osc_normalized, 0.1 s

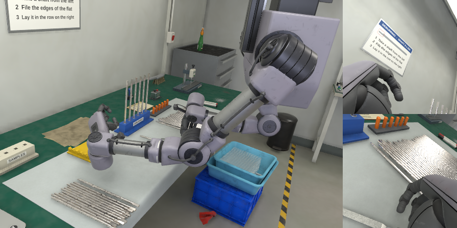R 270 -331 33, 14 14 -98, -3 -99 -15, 12, tips 16 29 108, 23 68 112, 5 44 74, -11 40 66, -27 38 60. L 550 -76 199, -20 -98 -9, -74 21 -64, 9, tips 15 -29 108, 22 -63 109, 5 -43 74, -11 -40 66, -27 -38 59. Base. Camera 258 923 646, 6 -93 -38, -99 -11 11

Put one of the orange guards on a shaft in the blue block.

[0.005, 0.003, 0.064, 0.000, 0.000, 0.000, 0.78, 0.000, 0.000, 0.000, 0.000, -0.008, -0.002, 0.000, 0.000, 0.000, 0.000, 0.000, 0.000, 0.000, 0.000, 0.000, 0.000, 0.000, 0.000, 0.000, 0.000, 0.000, 0.82, 0.000, 0.000, 0.000, 0.000, 0.000, 0.000, 0.000, 0.000, 0.000, 0.000, 0.000, 0.000, 0.000, 0.000, 0.000, 0.000, 0.000, 0.000]
